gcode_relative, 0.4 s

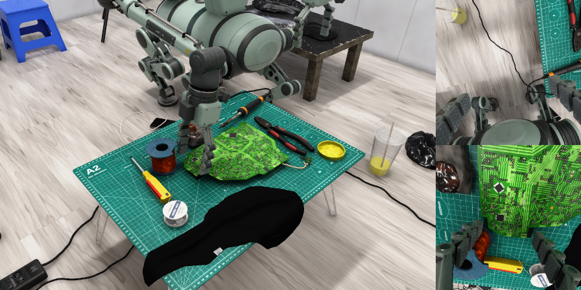R 527 -525 320, -2 -20 -98, 100 -8 0, 82. L 480 -43 467, 0 0 -100, 0 -100 0, 116. Camera 1059 -913 877, -59 52 -62, 66 75 0

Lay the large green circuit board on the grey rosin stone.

T1 G91 G1 X-0.7 Y-3.9 Z-15.6
